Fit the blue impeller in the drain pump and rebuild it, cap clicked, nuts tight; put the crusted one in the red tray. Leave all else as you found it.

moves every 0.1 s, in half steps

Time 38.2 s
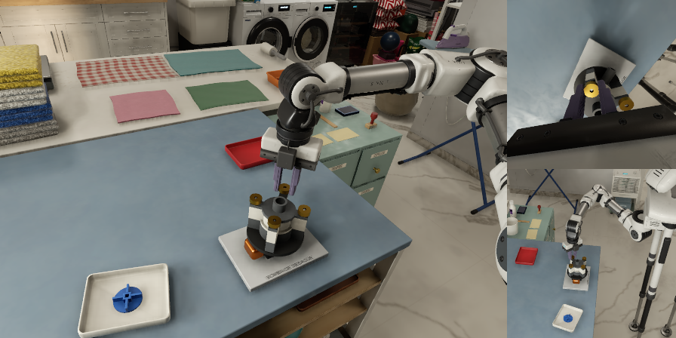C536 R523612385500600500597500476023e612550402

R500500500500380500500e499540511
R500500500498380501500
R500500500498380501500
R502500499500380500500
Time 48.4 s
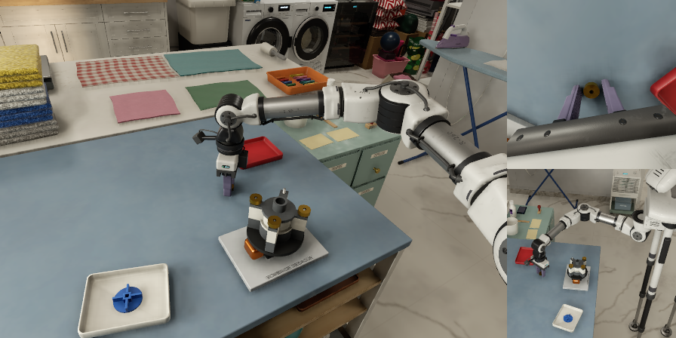C536 R491644421500600500511500599036e579569404

hold
R500478500
R501452498500506500504
R503422495500530500500
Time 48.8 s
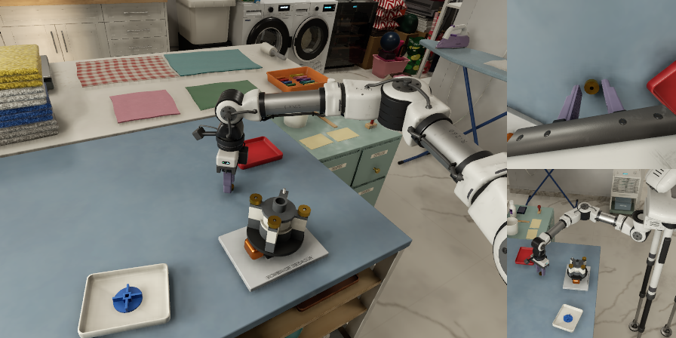C536 R491639421500600500512500599036e579566404

R507408488500556500500
R510398475500572500500
R515400458500576500500
R523410442500576500500
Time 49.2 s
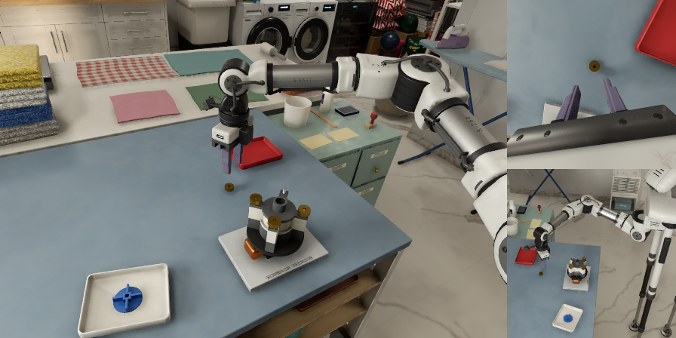C536 R494620416500600500554500584040e583554402

R528424428500574500500e537448490
R532440414499574498500e538468494
R536454405499576498500e537488500
R539470400499576498500e537504504
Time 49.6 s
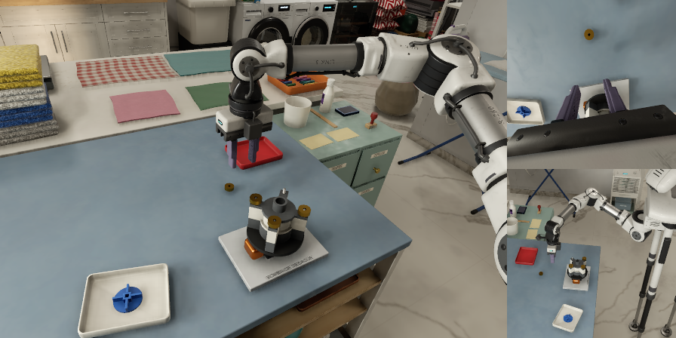C536 R500607400500600501589500545040e591546401

R540480398498576501500e532504504
R539492396498574501500e526508503
R539496396500574500500e519506503
R539500396499576498500e512496499
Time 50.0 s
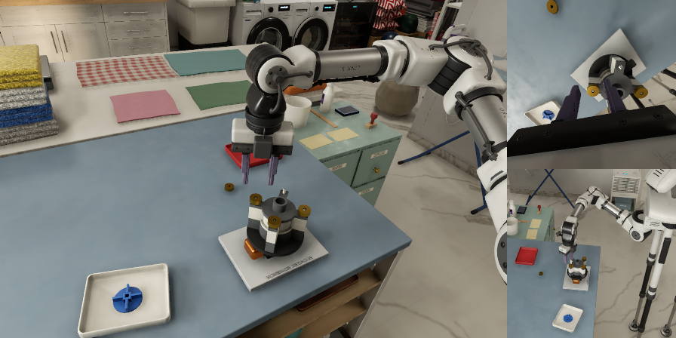C536 R509604379500600501600500494040e597547401

R537498401498576499500e506498500
R531500419498576501500e504496499
R523500440498570501500
R512500468498546499500
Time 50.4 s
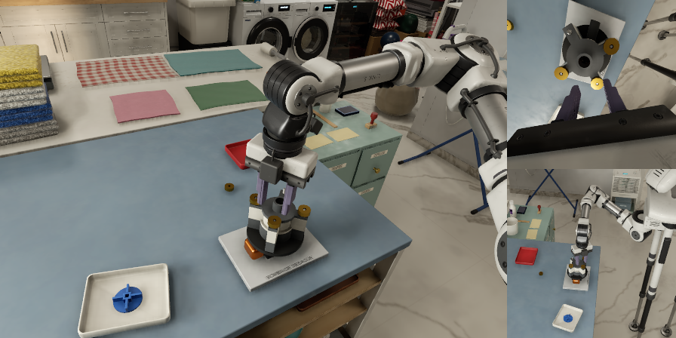C536 R515604362500600501584501445040e598544401

R504500486
hold
hold
R500520500
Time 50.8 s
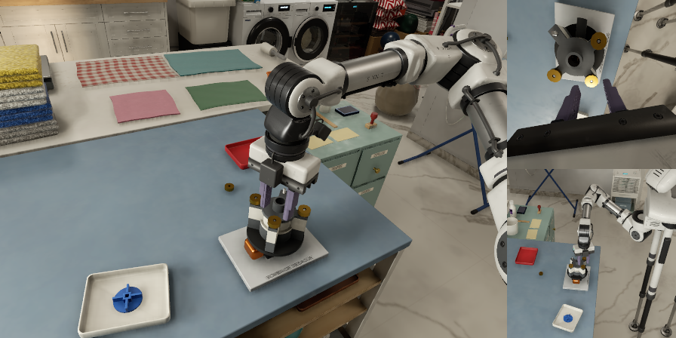C536 R516604361500600500579500438040e598543400

R501538498
R499544498
R500536500
R500522500
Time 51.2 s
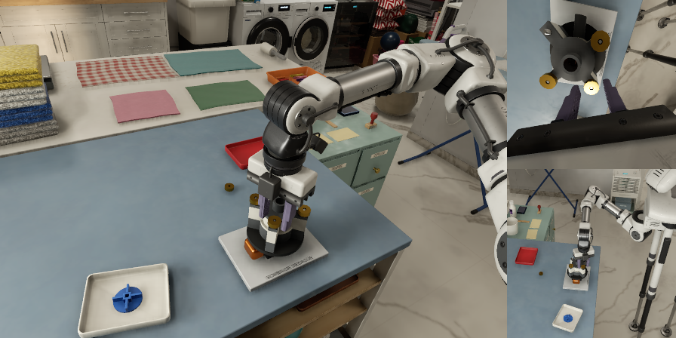C536 R516612361501600500579499439040e597546401

hold
hold
R500500500501500502460
hold
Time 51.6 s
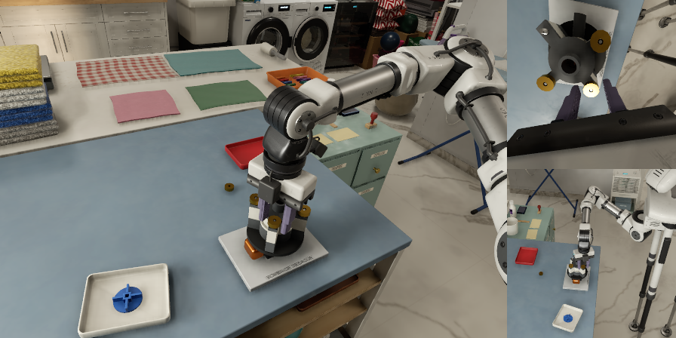C536 R516613360500600500579500439040e597546401

hold
hold
hold
hold
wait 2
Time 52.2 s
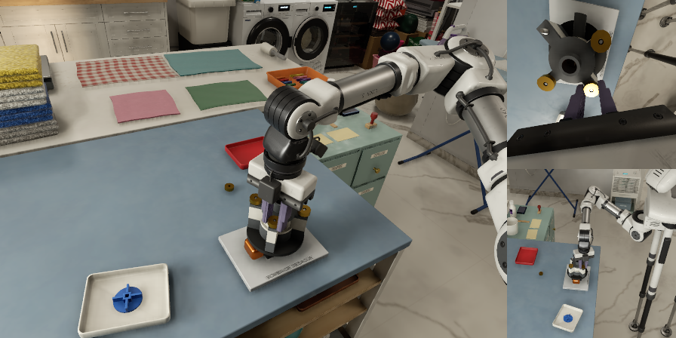C536 R516613361499600500579500439023e597546401

R502500499500452500500
R502500499500404500500e497536511
R502500499500378500500
R502500499500378500500
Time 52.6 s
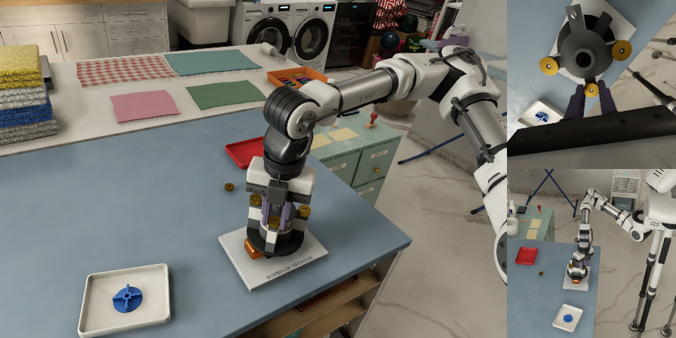C536 R516613361500600500599500486023e597552403

R502500499500378500500e494540510
R502500499500376500500
R502500499500376500500
R501500498500376500500e491538507
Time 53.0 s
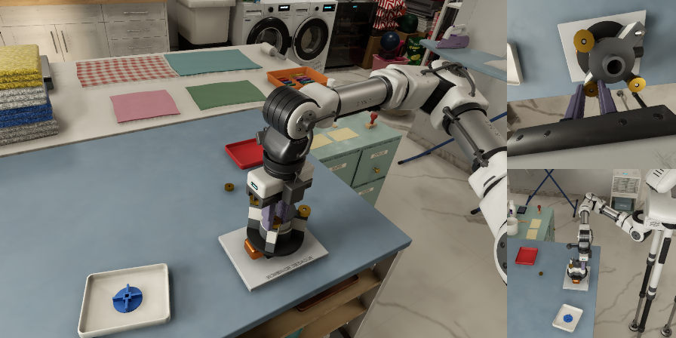C536 R516613361500600500575500566023e595559405

R501500498500376500500
R501500498500376500500
R501500498498376501500
R501500498498376501500
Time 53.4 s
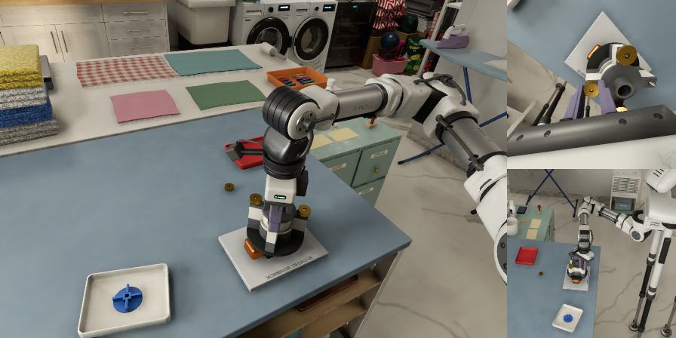C536 R516613361500600500499500600023e594565406

R501500498498376501500e496518501
R501500498498376501500e502498499
R501500498498376501500
R501500498498376501500
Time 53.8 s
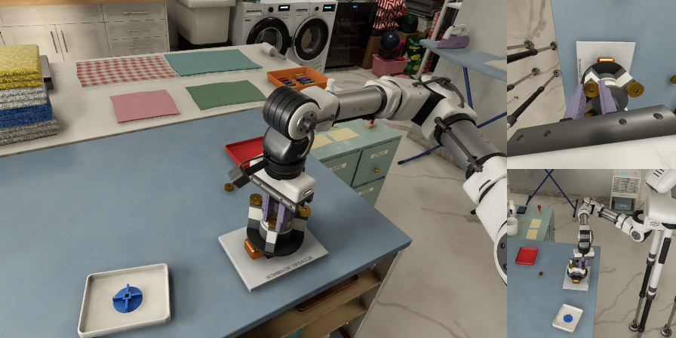C536 R516613361500600501424499565023e594567406

R501500498498376501500e500504500
R501500498498376499500e502490499
R501500498498376499500
R501500498498376499500e498508501
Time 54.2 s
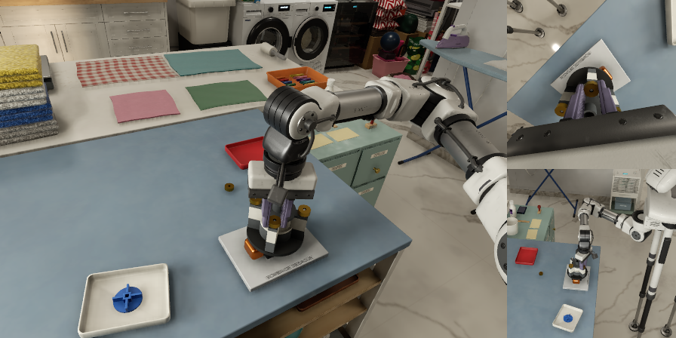C536 R516613361500600501400500495023e594567406

R501500498498376499500e502490499
R501500498498378499500
R501500498500378500500
R501500498500376500500e498506501
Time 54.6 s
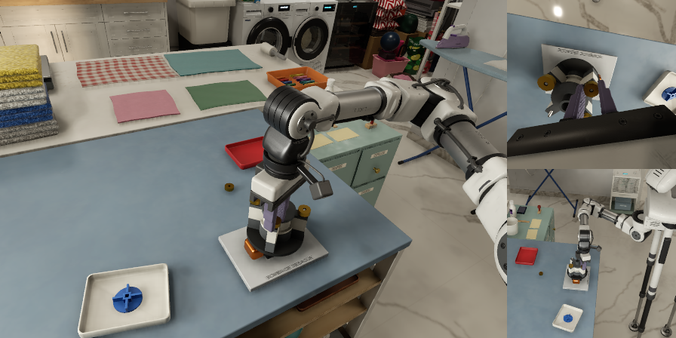C536 R516612361500600500438500421023e594568406

R501500498498376499500e502488499
R501500498498384499510
R501500498500424500500
hold
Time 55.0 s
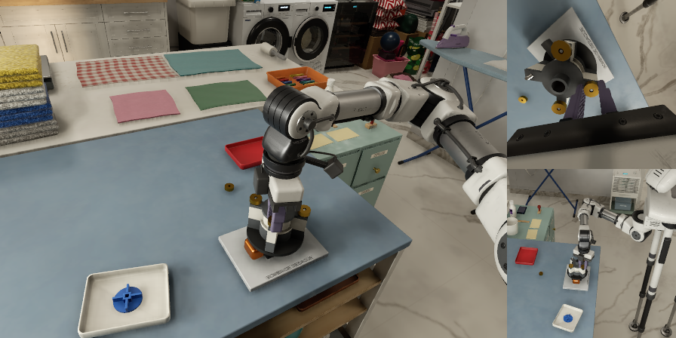C536 R516612361500600500519500402023e594567406

hold
hold
hold
R499500502500508500500
